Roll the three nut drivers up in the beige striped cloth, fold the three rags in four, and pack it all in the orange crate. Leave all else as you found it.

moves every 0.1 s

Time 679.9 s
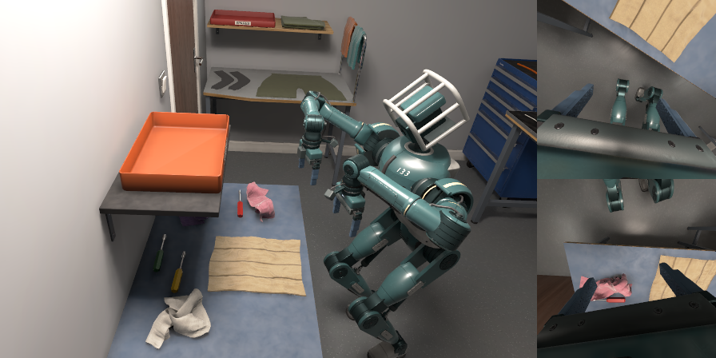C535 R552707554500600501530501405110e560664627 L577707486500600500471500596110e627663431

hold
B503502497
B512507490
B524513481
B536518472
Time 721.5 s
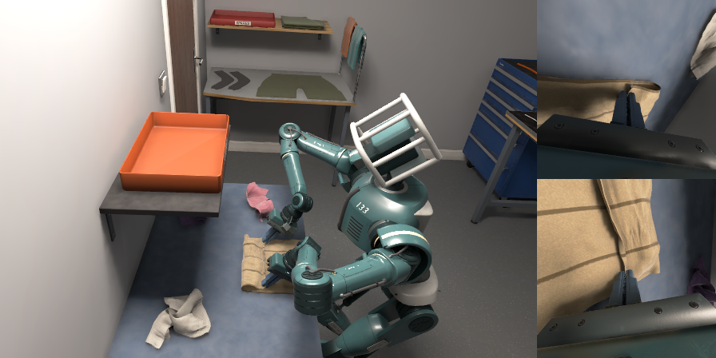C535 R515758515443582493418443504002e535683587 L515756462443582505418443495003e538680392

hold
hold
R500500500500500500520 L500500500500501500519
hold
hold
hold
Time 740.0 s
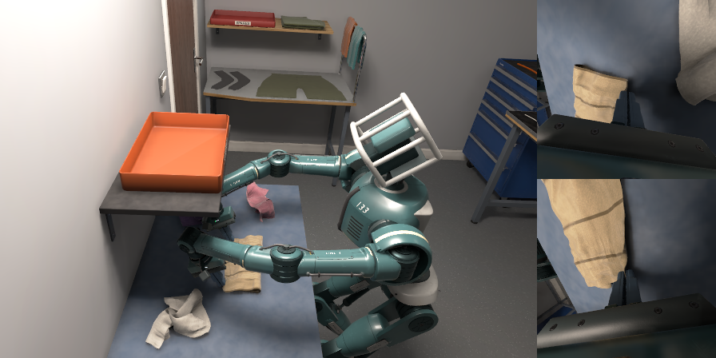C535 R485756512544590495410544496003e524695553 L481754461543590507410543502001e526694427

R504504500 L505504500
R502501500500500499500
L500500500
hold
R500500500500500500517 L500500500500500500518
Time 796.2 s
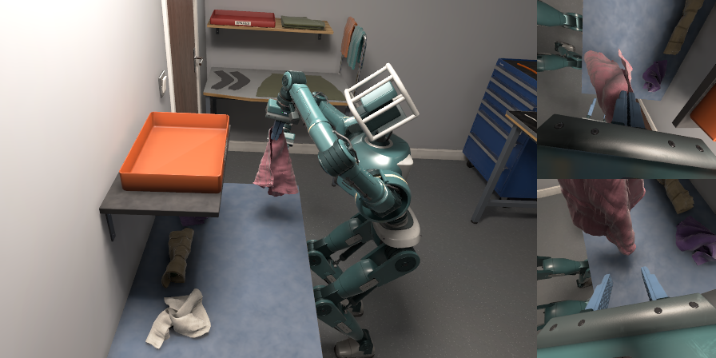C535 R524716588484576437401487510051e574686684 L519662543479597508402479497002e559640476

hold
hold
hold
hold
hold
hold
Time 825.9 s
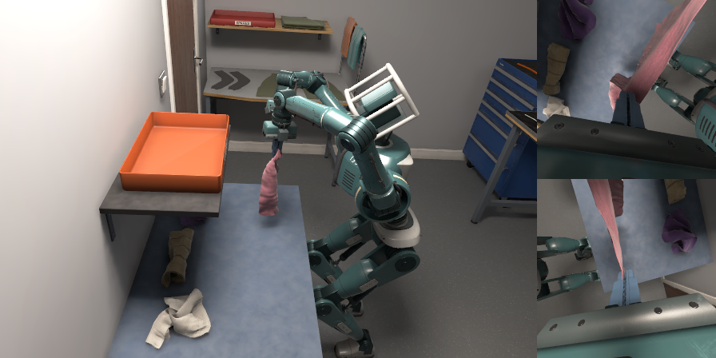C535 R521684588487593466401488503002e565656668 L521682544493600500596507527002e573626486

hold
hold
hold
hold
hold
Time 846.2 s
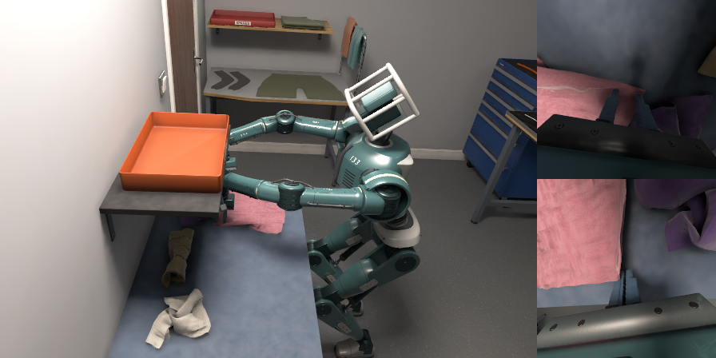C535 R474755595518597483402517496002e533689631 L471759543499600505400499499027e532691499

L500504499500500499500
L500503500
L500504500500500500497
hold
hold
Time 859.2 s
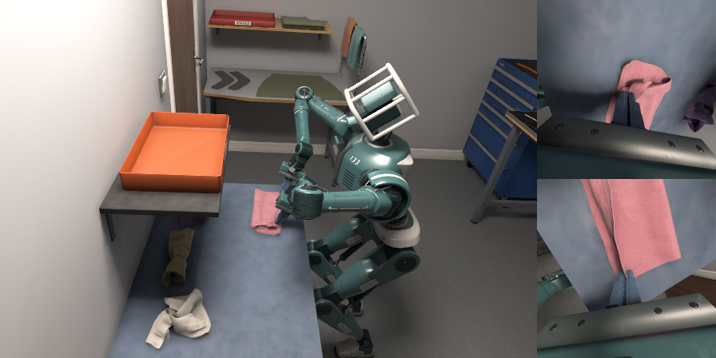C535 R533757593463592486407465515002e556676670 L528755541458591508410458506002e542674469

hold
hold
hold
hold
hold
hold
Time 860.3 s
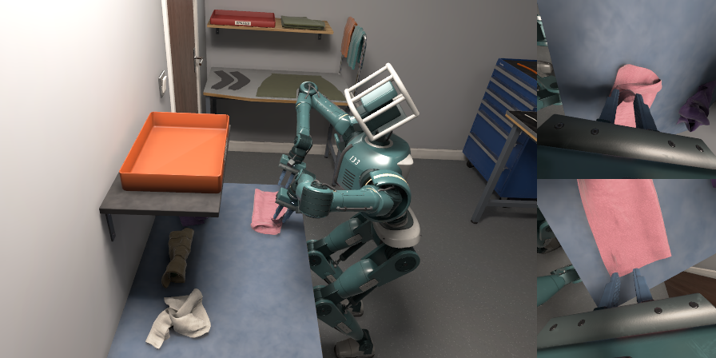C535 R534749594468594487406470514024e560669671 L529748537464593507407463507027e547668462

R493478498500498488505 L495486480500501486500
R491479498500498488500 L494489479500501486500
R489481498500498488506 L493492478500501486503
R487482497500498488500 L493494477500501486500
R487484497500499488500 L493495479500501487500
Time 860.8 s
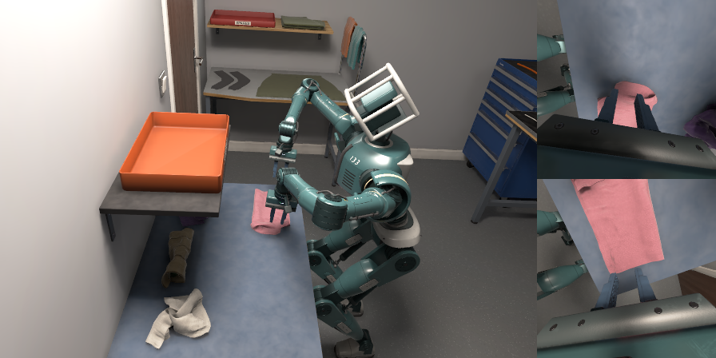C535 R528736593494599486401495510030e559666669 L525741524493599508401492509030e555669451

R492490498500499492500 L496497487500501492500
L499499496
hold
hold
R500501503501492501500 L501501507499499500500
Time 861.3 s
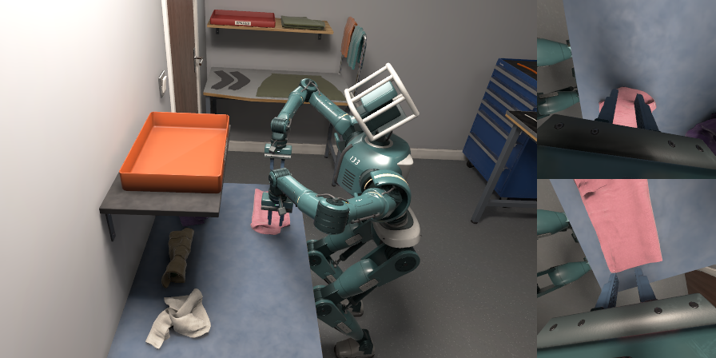C535 R526733592501599486400502509030e557665667 L524740521500600509400499510030e556671450

R499501506501484502500 L503501514498499500503
R498502508501481502500 L503502517498499500500
R499502507502481501500 L503502516e490494516
R499501506502481501500 L503502516499499500500
R499501507501481502503e502501502 L503502516498499500503
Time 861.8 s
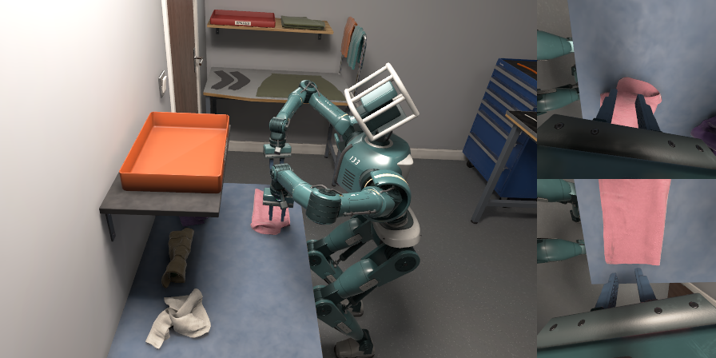C535 R526734596503599489403500475030e557668668 L526741529500600506400500508033e550668458

R499502507501481502500 L503503516498499500500
R499502507501481501500 L504504515499499500500
R498502507502481501500 L503504515499499500500
R498502507502482502500 L503504516498499500503
R498502507501481502500 L503505515498499500500
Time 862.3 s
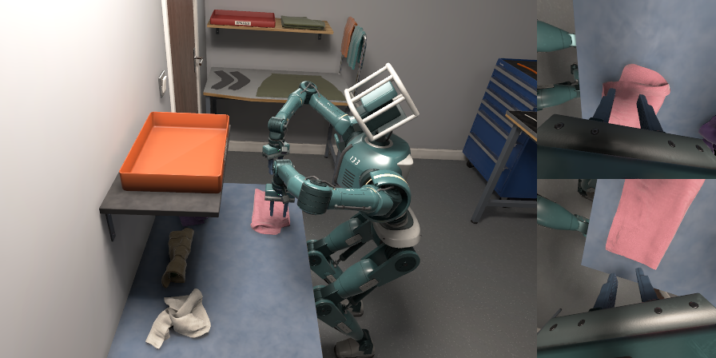C535 R525735599503600492417498445033e558669669 L528742537500600502400500506038e545667467

R498503507501481501500 L503506515499499500500
R498503506501481501500e500500499 L503507514499499500500
R498503505502481501500 L503508514499499500503
R497503505502481502500 L502509514
R497504505501481502503 L502510513
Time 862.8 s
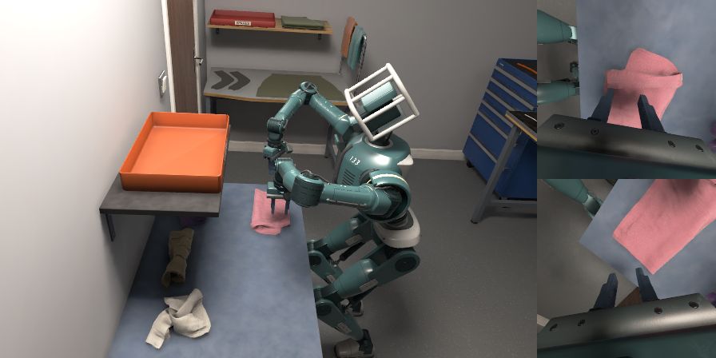C535 R524737603503600496442499418033e558671670 L530746545501600500400501504042e541668476

R497505504501482501500 L502512511e495502513
R497505503501482501500 L502513510500500500503
R496506501501481502500 L502514509
R496506499502481502500 L502515506
R497505497502481501500 L500516503
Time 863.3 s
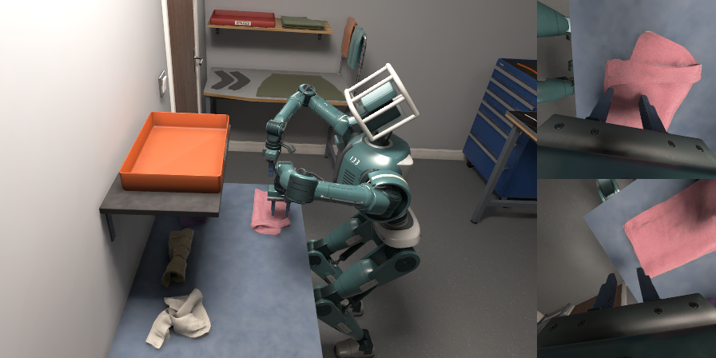C535 R522740604501600499475499403036e557673670 L531753551501600500400501504045e538671482

R498504497501482501500 L500515502
R498503498500489501500 L500509501
Re499497498
hold
hold
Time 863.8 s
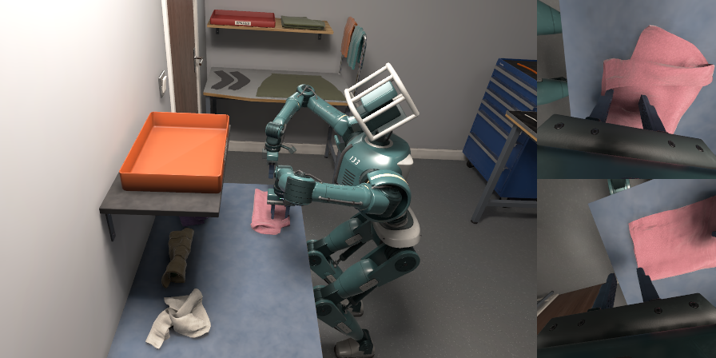C535 R521741603500600500496500400036e556673668 L531758552501600500400501504045e537673483

L500500492
L499499484
L499499481
L499499481
L498499481
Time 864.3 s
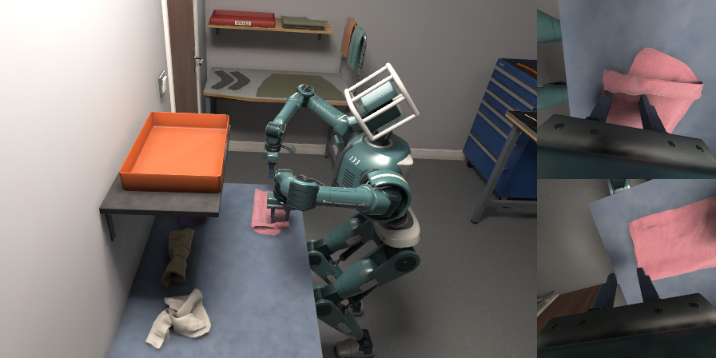C535 R521741603500600500496500400036e556673669 L530758545500600500400500504045e539673476

L498500481
L498500482
L497499482
L497499482
L498499482
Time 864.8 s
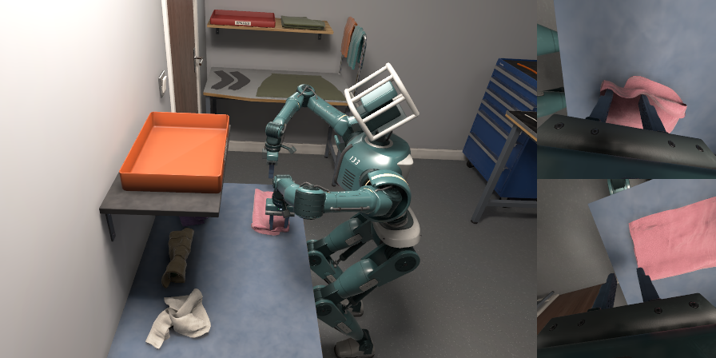C535 R521741603500600500496500400036e556673669 L529758534500600500400500504045e543673466

L498499482
L497499481
L497499482e509497487
L498499482
L498499482
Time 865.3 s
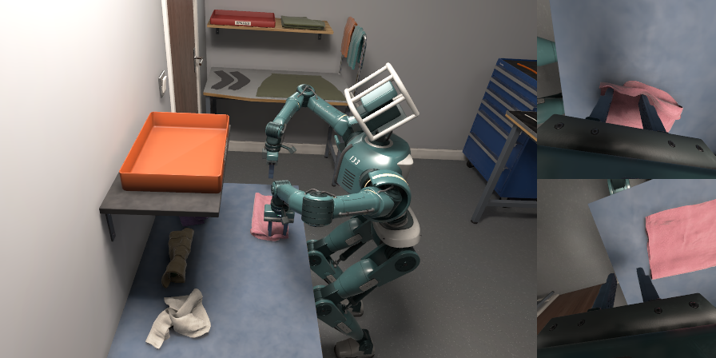C535 R521741603500600500496500400036e556673669 L527757524500600500400500504045e548673458

L497499482
L497493487
L497487491
L498485493
L498485493
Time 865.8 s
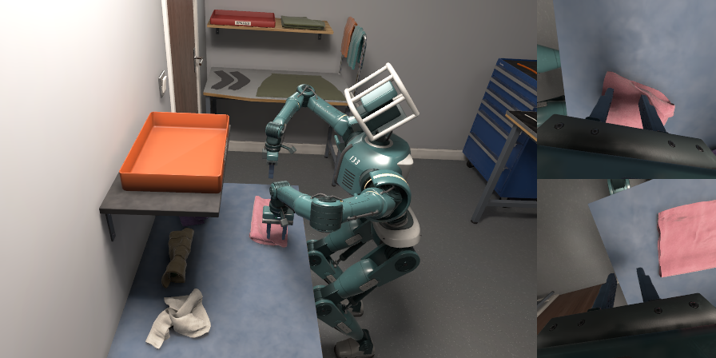C535 R521741603500600500496500400036e556673669 L526753517500600500400500504045e553671452

L498485493
L497484493
L498485493
L498486494
L499491496
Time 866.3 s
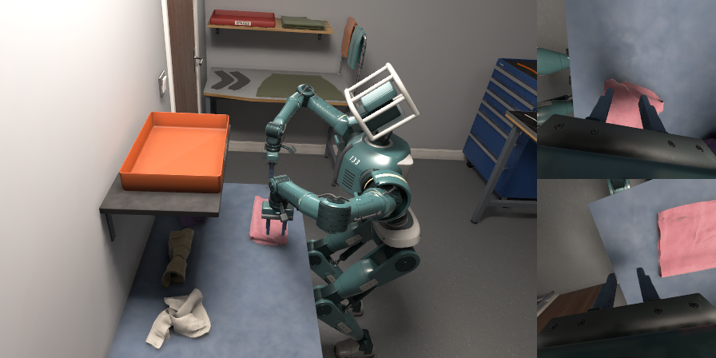C535 R521741603500600500496500400036e556673669 L525744513500600500400500504045e557669449

hold
hold
hold
R501503490500499500500 L500497488
R501507480499497500503 L500494476
R500508475498496500500 L500493471e521501482
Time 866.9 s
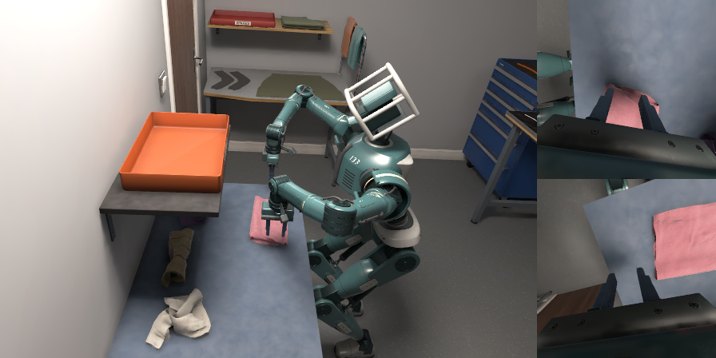C535 R521743599500600499498500400036e553673666 L524742508500600500400500504045e561670445

R500509476498497500504 L501493472e521501484
R500510478498497500500 L501492472
R500512478498497500500 L501493472
R500513480498497500500 L501493472
R500515481498497500500 L501493472
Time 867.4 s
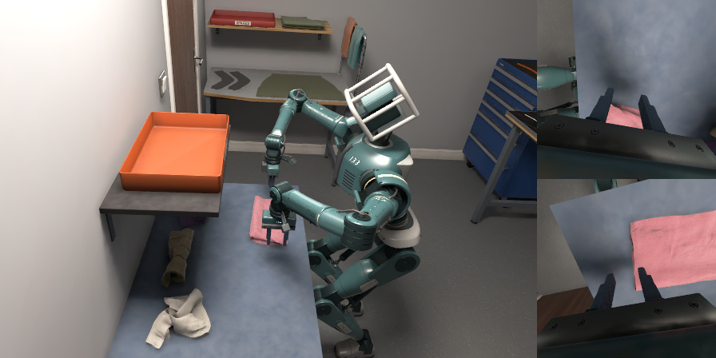C535 R521749587501600496504496400040e546676657 L525738492500600500400500504045e573672436

R500517483 L500493472
R500519486500499500500e490506486 L500493472499500499500
R500521490e492506489 L501492472
R500521493e494509493 L501493474
R500514497e497506497 L500496484
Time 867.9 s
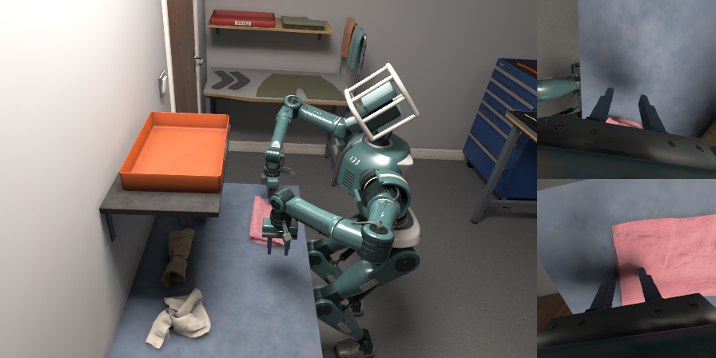C535 R521759580501600495506495400040e541680651 L525734477501600500400501505045e583676430

hold
hold
hold
L500500500
hold
hold
R500501500
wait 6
R500501500499500500495
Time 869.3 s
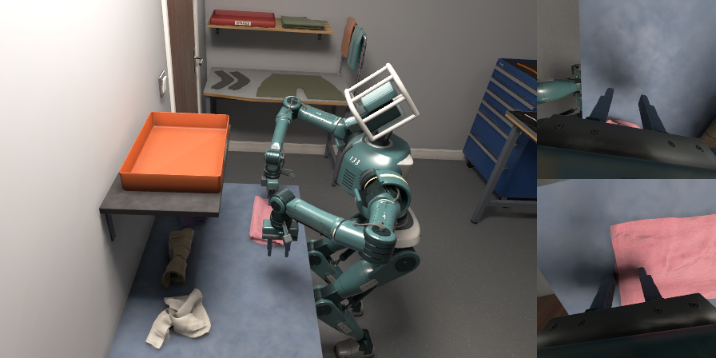C535 R521760579501600496506495400041e540680650 L525733476501600500400501505045e584676429

R500501499
R500501498499500500492
R500501496
R500501496498500500493
R500500496
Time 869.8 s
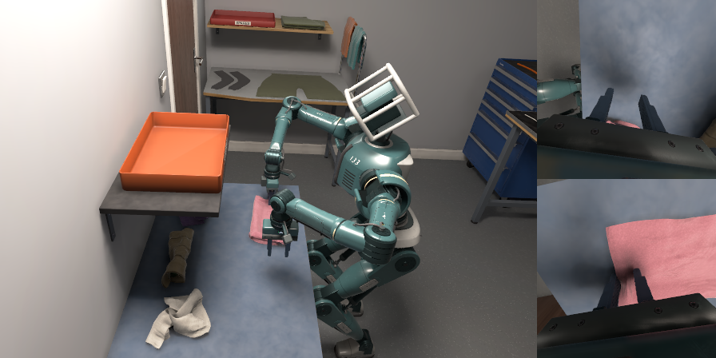C535 R521760579501600494506494400025e540681650 L525733476501600500400501505045e584676429

R500501497498500500496
R500501497498500500500
R500501496498500500494
R500501496498500500500
R500501497497500500495
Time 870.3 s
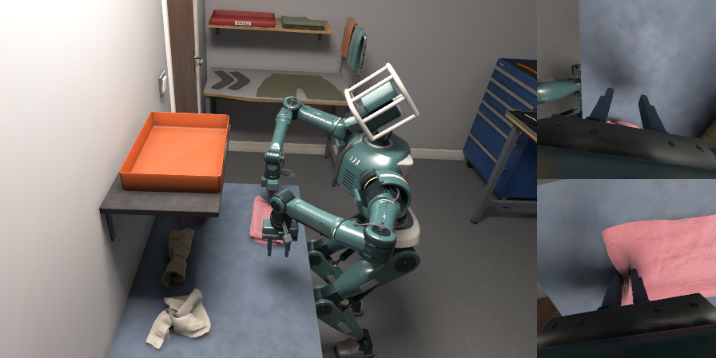C535 R521760577501600491506491401013e540681650 L525733476501600500400501505045e584676429

R501501497497500500500
R501501497497500500494
R501501496495500500494
R500501496493500499500
hold
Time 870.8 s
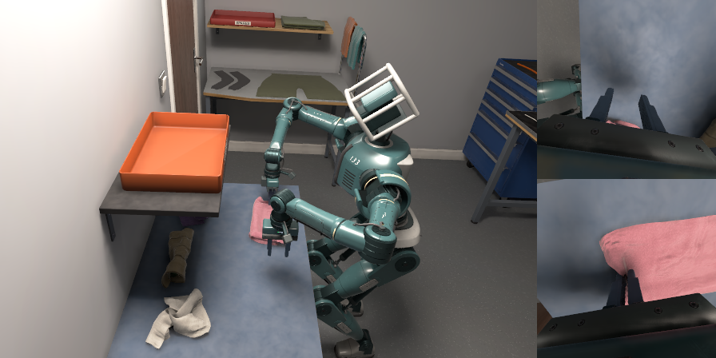C535 R521760576501599484506484401007e541683653 L525733476501600500400501505045e584676429

R500502498498500500500
R500501498
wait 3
R500500499
R500499498500500501500
hold
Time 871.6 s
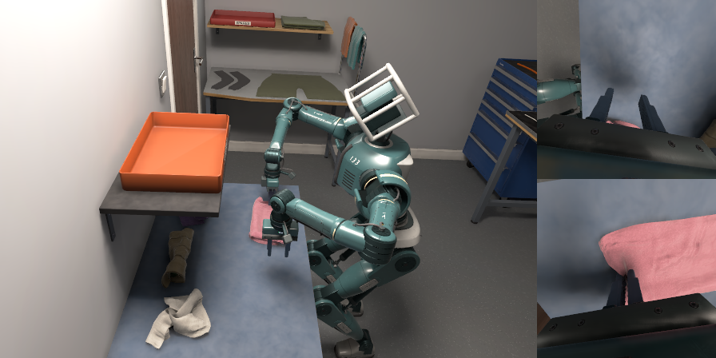C535 R521760575501599483506483402006e541683653 L525733476501600500400501505045e584676429

R499497500501500501500
R499491499
R500484496501500500500
R500482496
R499482495502500500500
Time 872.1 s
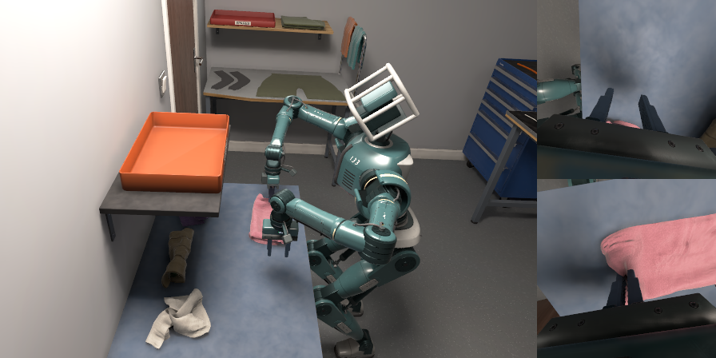C535 R521754574500599485506485401006e541680652 L525733476501600500400501505045e584676429

R499480491503500500500
R500479487503500500500
R500478485503500500500
R499478484503500500500
R499480481503500500500
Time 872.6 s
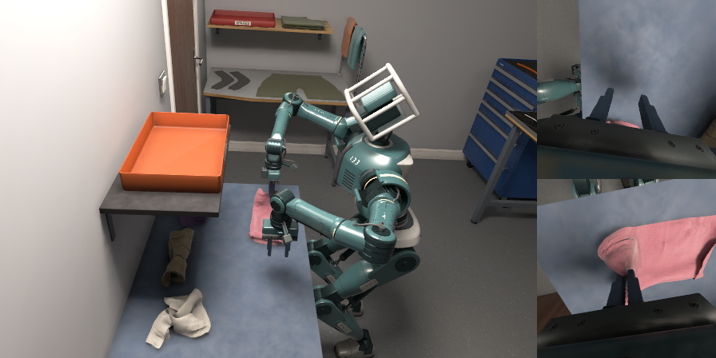C535 R520742567500600490506490401006e539673644 L525733476501600500400501505045e584676429

R500484479504500500500e495486474
R499485478504500500500
R499487479503500500500
R500492487
hold
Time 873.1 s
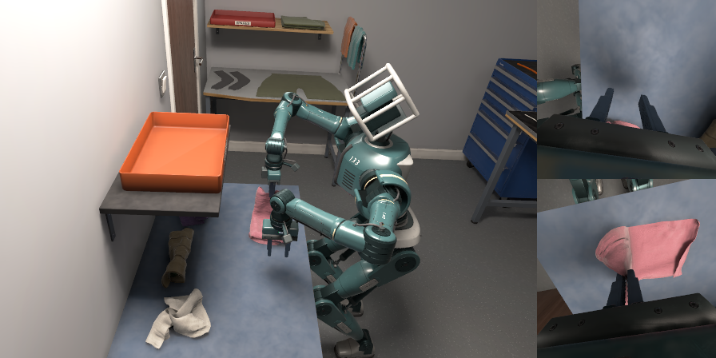C535 R520735556500600496506496400006e537668631 L525734475501600500400501505045e584676429

hold
R500500500
hold
B500501500
B500505500
B501512500
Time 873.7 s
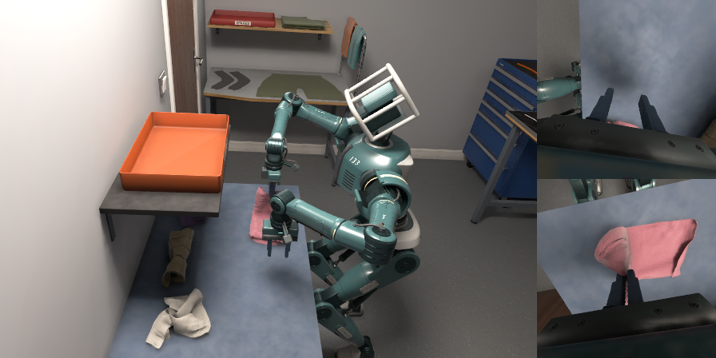C535 R520735555500600495506495400006e537668630 L525733474501600500400501505045e584676429

B501520500
B502526500
B502529500
B502529500
B501527500
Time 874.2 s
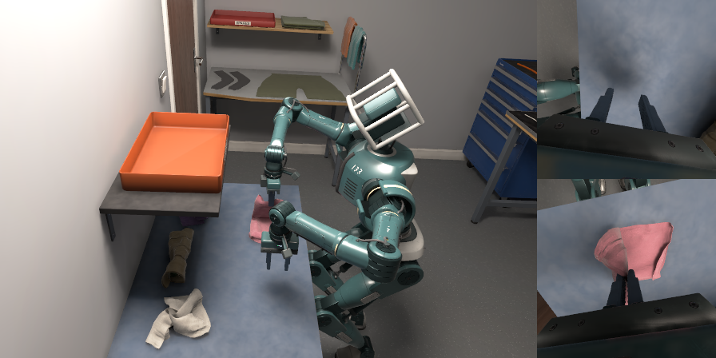C535 R519735540500600496506496400006e536668617 L524734459501600500400501505045e583676415

L500500500 B501522500
B501514500
B501506500
hold
hold
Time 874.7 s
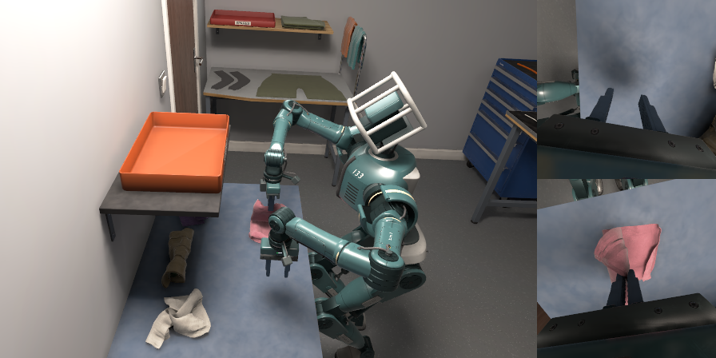C535 R519735535500600496506496400006e536668610 L524734454501600500400501505045e583676408

hold
hold
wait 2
R500506494504500500500
R499512488508499500500
R499514486510499500500
